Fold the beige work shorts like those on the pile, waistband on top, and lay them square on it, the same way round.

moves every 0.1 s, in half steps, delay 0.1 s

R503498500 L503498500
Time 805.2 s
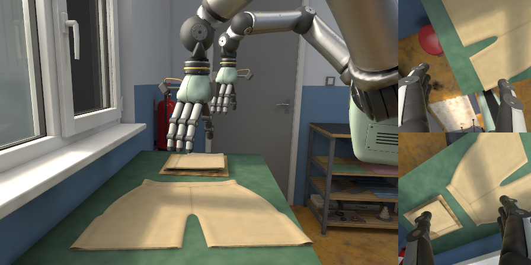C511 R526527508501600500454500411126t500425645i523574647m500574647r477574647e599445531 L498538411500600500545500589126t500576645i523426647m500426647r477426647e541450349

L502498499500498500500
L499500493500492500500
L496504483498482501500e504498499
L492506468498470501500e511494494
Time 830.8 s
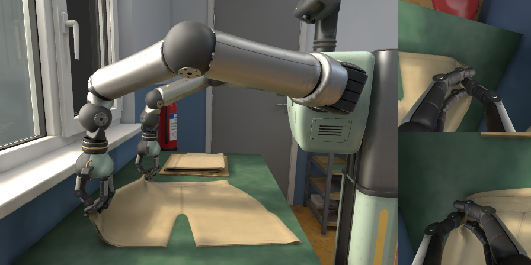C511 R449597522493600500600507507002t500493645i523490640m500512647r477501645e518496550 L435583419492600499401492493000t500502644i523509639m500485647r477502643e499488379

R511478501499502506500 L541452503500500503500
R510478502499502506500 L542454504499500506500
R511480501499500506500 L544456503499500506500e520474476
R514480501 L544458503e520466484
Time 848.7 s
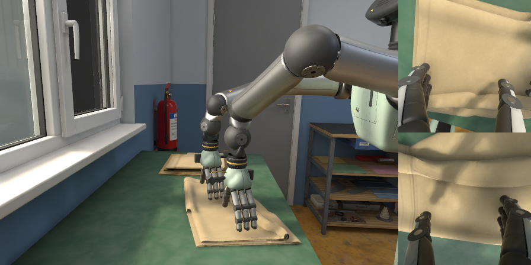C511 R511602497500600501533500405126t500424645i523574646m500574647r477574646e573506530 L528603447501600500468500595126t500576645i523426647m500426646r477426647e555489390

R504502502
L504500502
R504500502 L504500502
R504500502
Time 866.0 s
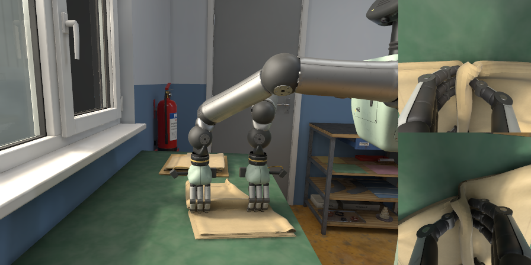C511 R548605469499600499507499400017t500482644i523516645m500517646r477517646e574501531 L502607466500600500494500600017t500518644i523484646m500483646r477484646e551499420

hold
Lt500503501
Ri500502501r500501501 Lt500502501
Lm500500501
hold
Rt500505498i500498500m500498500r500498499 L503506500t500495499i500503500m500503500r500503500
Rt500515494i500493498m500492498r500492498 L503504500t500485494i500509497m500509497r500508498
R503504500t500525488i500487496m500487496r500487495 Lt500475488i500514495m500514495r500514495
Rt500525487i500487495m500486495r500486495 Lt500474486i500515494m500516494r500515494
R503502503i500488496m500487495r500488495 Li500513495
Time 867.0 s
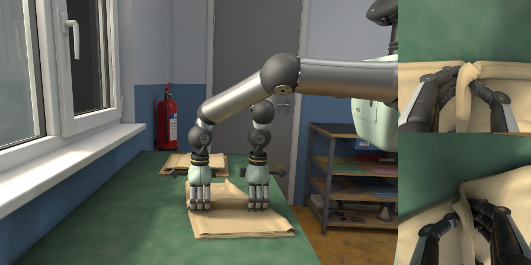C511 R548605469500600499507499400005t500491641i523511644m500513645r477511644e574501531 L502607466500600500494500600008t500511642i523489645m500486645r477488645e551499420

Rt500520489 Li500513495r500513495
Rm500486496
R504504502r500490497 Lm500516494
Rr500489496
Rt500521488m500485495
Ri500490497
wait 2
Ri500490496r500489496
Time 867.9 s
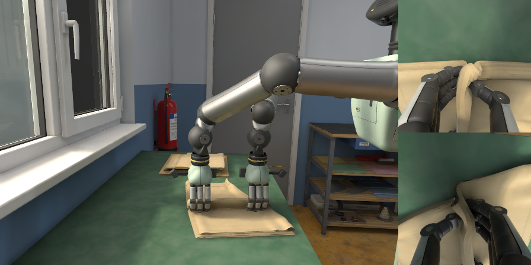C511 R548605469500600499507499400004t500491642i523508644m500513645r477509645e574501531 L502607466500600500494500600008t500511642i523490645m500486645r477489645e551499420

L503504500
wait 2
L502504499
Rm500485495
hold
R503502503 L502502499
R503496503r500489495 L502496499
R504488502 L503486500
R504476502t500522487m500484494 L503476500
R504466502i500490496 L503466500t500477487
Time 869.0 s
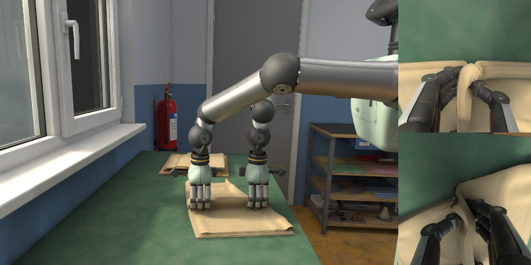C511 R548603469500600499507499400004t500492641i523507644m500514646r477508644e574500532 L502605466500600500494500600007t500511642i523491645m500486646r477490644e551497419

R504458502 L503456500
R504454499 L503452500
R503448500 L502448499
R501444502502500499500e506462498 L502444499
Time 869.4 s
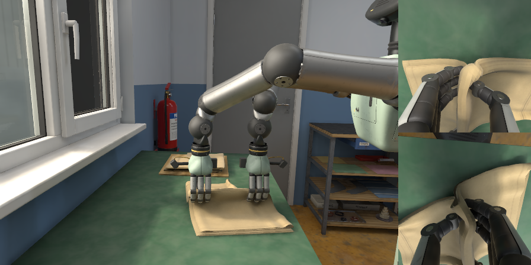C511 R549594469500600499507499400004t500492641i523507644m500514646r477508644e574494533 L502596466500600500494500600008t500511642i523491645m500486646r477490644e551491417

R503440500e511442494 L503438500
R504436499e512442493 L501436502500498500500
R503432500e512452498 L503432500
R503432500e515450496 L503432500
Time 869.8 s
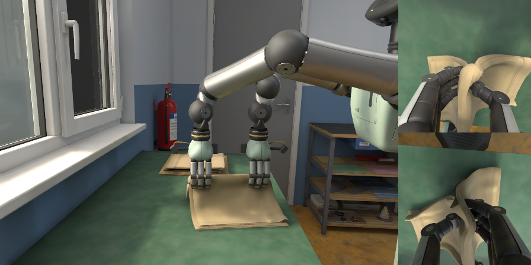C511 R548581469500600500507500400004t500492641i523507644m500514646r477508644e577482533 L502583466500600500493500600008t500511642i523491645m500486646r477490644e553483416

R501430502e519442495 L501428502
R503428500e519448495 L503426500
R503430500e521450494 L503428500
R503430500e525444490 L504428502
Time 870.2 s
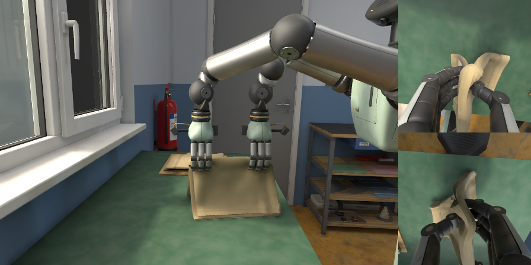C511 R548566469500600500507500400004t500492641i523507644m500514646r477508644e581470532 L502568466500600500493500600008t500511642i523491645m500486646r477490644e556475416

R503430500e525450490 L504428502
R503430500r500489496 L503430500e520456522
R503432500e524460491 L503434500
R501434502e531452485 L504434502
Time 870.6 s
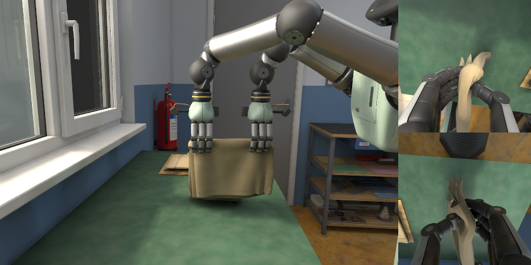C511 R548551468500600500507500400004t500492641i523507644m500514646r477507644e587459531 L502553466500600500493500600008t500511642i523491645m500486646r477491644e560466418

R501438502r500490495e529458485 L504438502e520470525
R503442500 L503442500e523466528
R504448502 L503448500
R503452503m500483493 L504452502
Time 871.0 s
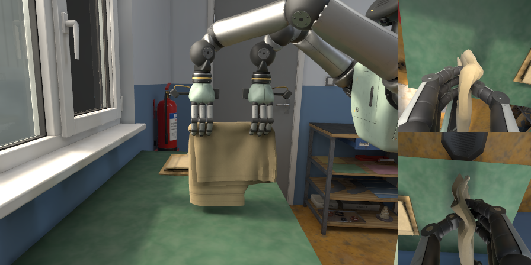C511 R548539468500600500507500400004t500492641i523507644m500514646r477506644e593451529 L502540466500600500493500600008t500511642i523491645m500486646r477491644e565458422

R501458502503500500500e522474482 L503458500
R503466500e524472478 L503466500
R504472499e519480485 L503474500e512488521
R503478500e509492492 L504480499e512488518
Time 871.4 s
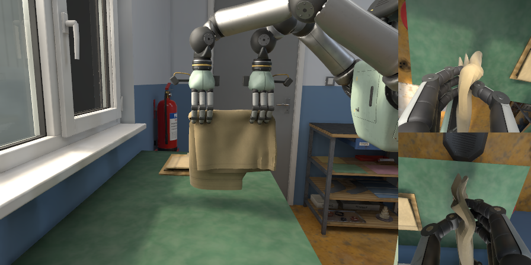C511 R548530469500600501507501400004t500492641i523507644m500514646r477506644e598446526 L501532466500600500493500600008t500511642i523491645m500486646r477491644e568455425

Re503498495
L503496500
hold
L503498500
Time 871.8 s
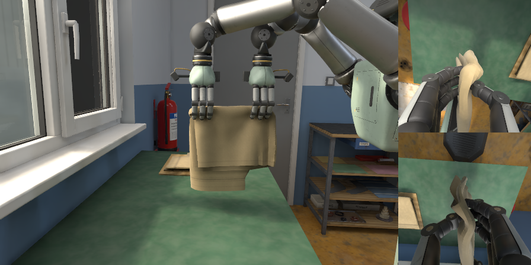C511 R548529469500600501507501400004t500492641i523507644m500514646r477506644e598445526 L501530466500600500494500600008t500511642i523491645m500486646r477491644e569454426

hold
hold
hold
hold
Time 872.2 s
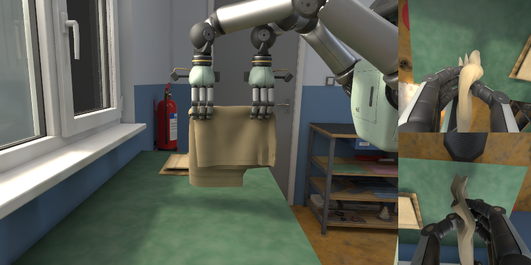C511 R548529468500600501507501400004t500492641i523507644m500514646r477506644e598445526 L502530466500600500494500600008t500511642i523491645m500486646r477491644e569454426

hold
hold
hold
hold
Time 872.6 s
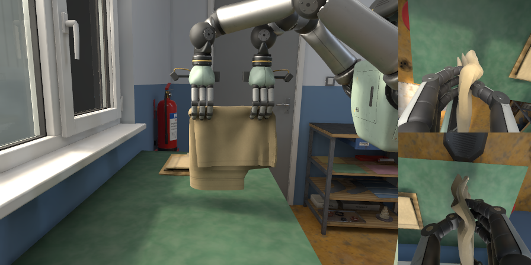C511 R548529468500600501507501400004t500492641i523507644m500514646r477506644e598445526 L501530466500600500493500600008t500511642i523491645m500486646r477491644e569454426

hold
hold
hold
hold
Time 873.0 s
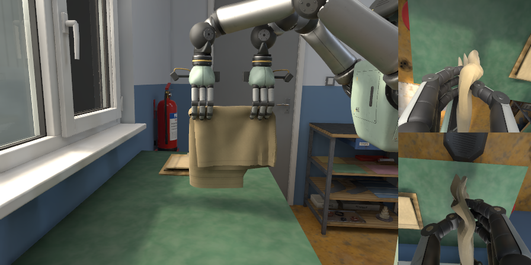C511 R548529468500600501507501400004t500492641i523507644m500514646r477506644e598445526 L501530466500600500494500600008t500511642i523491645m500486646r477491644e569454426

hold
hold
hold
hold
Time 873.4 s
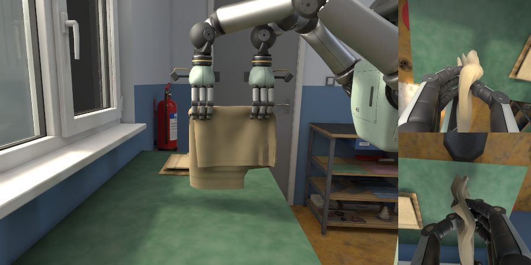C511 R548529468500600501507501400004t500492641i523507644m500514646r477506644e598445526 L501530466500600500494500600008t500511642i523491645m500486646r477491644e569454426

hold
hold
hold
hold
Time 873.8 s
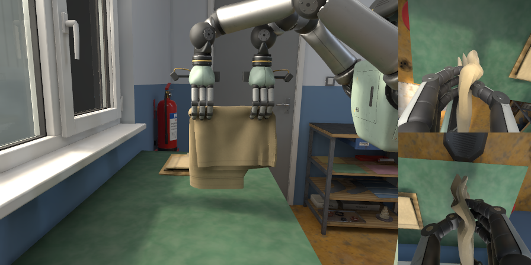C511 R548529468500600501507501400004t500492641i523507644m500514646r477506644e598445526 L501530466500600500494500600008t500511642i523491645m500486646r477491644e569454426

hold
hold
hold
hold
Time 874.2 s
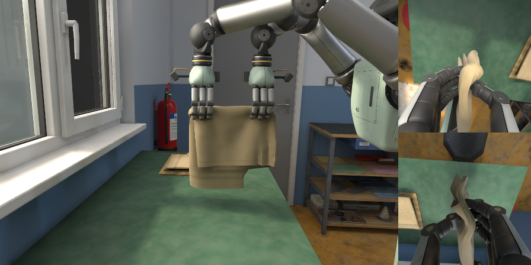C511 R548529468500600501507501400004t500492641i523507644m500514646r477506644e598445526 L501530466500600500494500600008t500511642i523491645m500486646r477491644e569454426

hold
hold
hold
hold
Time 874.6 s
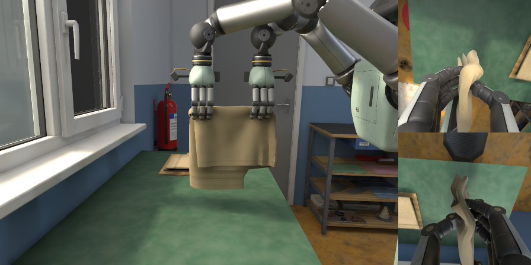C511 R548529468500600501507501400004t500492641i523507644m500514646r477506644e598445526 L501530466500600500494500600008t500511642i523491645m500486646r477491644e569454426

hold
hold
hold
hold
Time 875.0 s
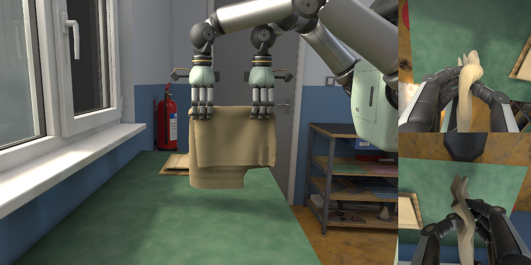C511 R548529468500600501507501400004t500492641i523507644m500514646r477506644e598445526 L501530466500600500494500600008t500511642i523491645m500486646r477491644e569454426

hold
hold
hold
hold
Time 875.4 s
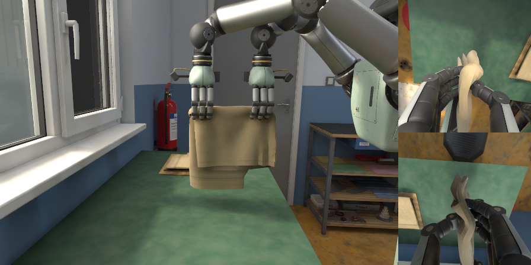C511 R548529468500600501507501400004t500492641i523507644m500514646r477506644e598445526 L501530466500600500494500600008t500511642i523491645m500486646r477491644e569454426

hold
hold
hold
B500499500
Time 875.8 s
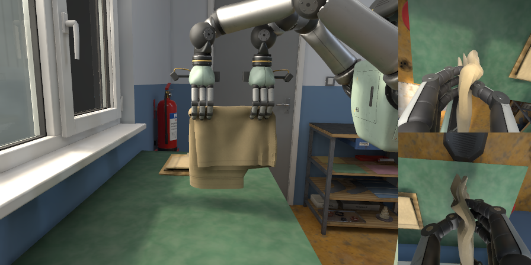C511 R548529468500600501507501400004t500492641i523507644m500514646r477506644e598445526 L501530466500600500494500600008t500511642i523491645m500486646r477491644e569454426

B501493501
B502484503
L503496507498498501500 B503475504
B505467505
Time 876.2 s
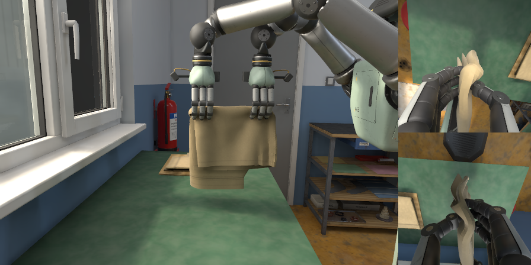C511 R548529471500600502508502400004t500492641i523507644m500514646r477506644e598445532 L502530468500600500493500600008t500511642i523491645m500486646r477491644e570454432

B506458506
B507450508
R504498502 B508445509
B509440510
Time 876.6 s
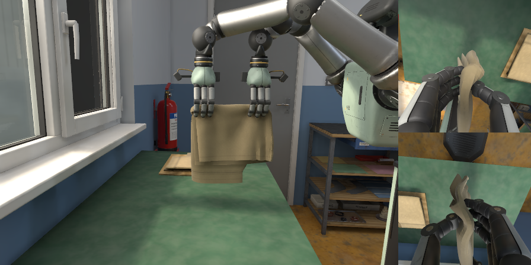C511 R550529489500600501510501400004t500492641i523507644m500514646r477506644e598445551 L503530486500600500490500600008t500511642i523491645m500486646r477491644e572454451

L503498500 B509436510
B509434511
B510432511
B510432511
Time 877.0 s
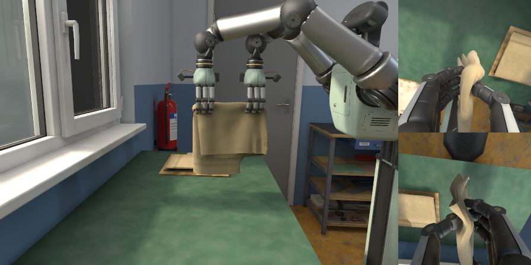C511 R551529514500600501513501401004t500492641i523507644m500514646r477506644e597445578 L504530509500600499487501599008t500511642i523491645m500486646r477491644e574454477

B509433511
B509435510
B509440509
B508445509
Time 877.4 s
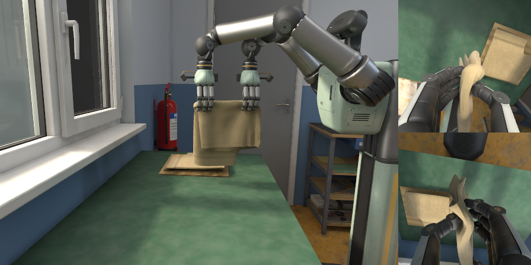C511 R551529540500600501516501401004t500492641i523507644m500514646r477506644e595445604 L504530533500600499484501599008t500511642i523491645m500486646r477491644e575454502

B507451508
B506457507
B505465506
B503473504
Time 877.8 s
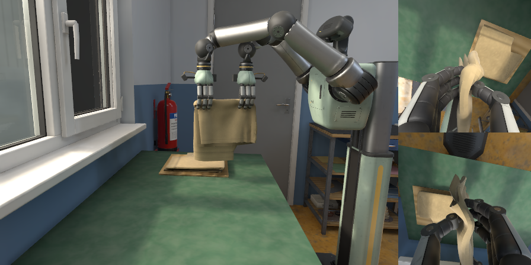C511 R550529558500600501518501402004t500492641i523507644m500514646r477506644e593445622 L504530551500600499481501598008t500511642i523491645m500486646r477491644e575453520

B502482503
B501492502
hold
hold
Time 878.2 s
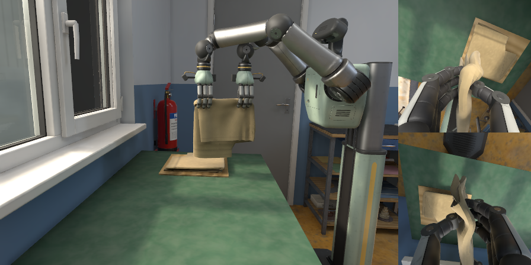C511 R550529564500600501519501402004t500492641i523507644m500514646r477506644e593445626 L504530556500600499481501598008t500511642i523491645m500486646r477491644e576453524

hold
hold
hold
hold
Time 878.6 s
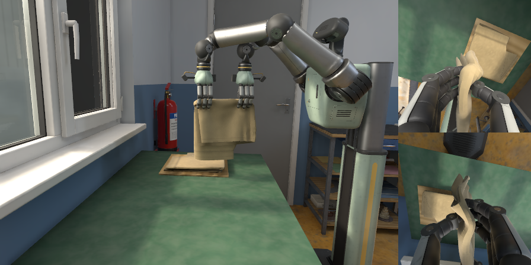C511 R550529563500600501519501402004t500492641i523507644m500514646r477506644e593445626 L504530555500600500481500598008t500511642i523491645m500486646r477491644e575454524

hold
hold
hold
hold
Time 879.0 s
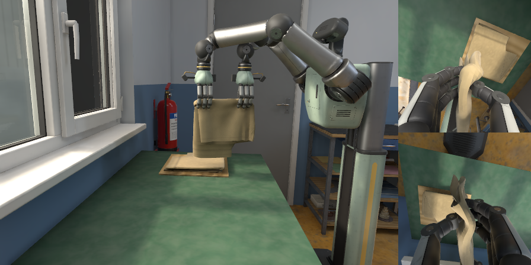C511 R550529563500600501519501402004t500492641i523507644m500514646r477506644e593445626 L504530555500600499481500598008t500511642i523491645m500486646r477491644e575454524

hold
hold
hold
hold
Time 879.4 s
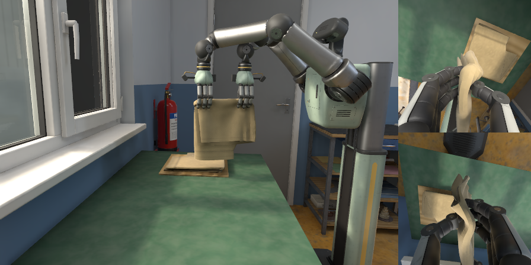C511 R550529563500600501519501402004t500492641i523507644m500514646r477506644e593445626 L504530555500600499481501598008t500511642i523491645m500486646r477491644e575454524

hold
hold
hold
hold
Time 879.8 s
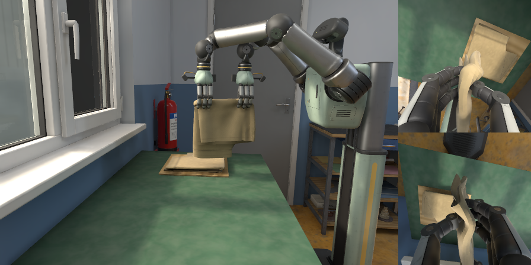C511 R550529563500600501519501402004t500492641i523507644m500514646r477506644e593445626 L504530555500600500481500598008t500511642i523491645m500486646r477491644e575454524

hold
hold
hold
hold
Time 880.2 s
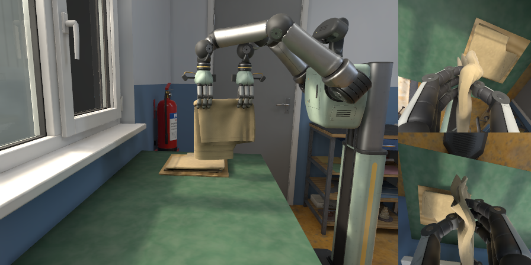C511 R550529563500600501519501402004t500492641i523507644m500514646r477506644e593445626 L504530555500600500481500598008t500511642i523491645m500486646r477491644e575454524

hold
hold
hold
hold
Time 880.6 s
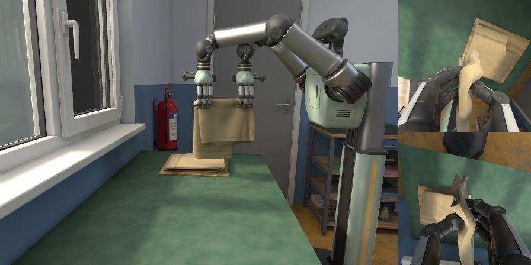C511 R550529563500600501519501402004t500492641i523507644m500514646r477506644e593445626 L504530555500600500481500598008t500511642i523491645m500486646r477491644e575454524

hold
hold
hold
hold
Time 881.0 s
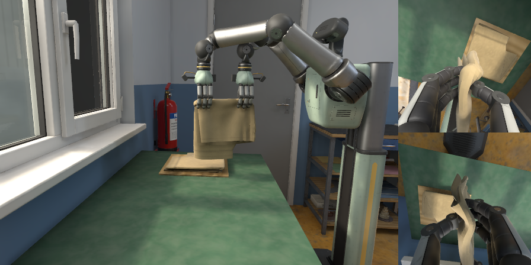C511 R550529563500600501519501402004t500492641i523507644m500514646r477506644e593445626 L504530555500600500481500598008t500511642i523491645m500486646r477491644e575454524

hold
hold
hold
hold
